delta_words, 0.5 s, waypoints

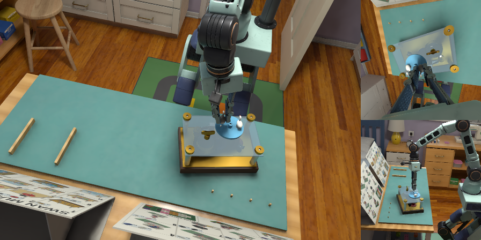R 173 609 499, 23 97 1, -97 23 -4, 15. Base. Camera 772, 7 79 61, 100 -9 0

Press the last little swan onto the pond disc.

R down 19 near 1 tipright 2 close 15 B500500500
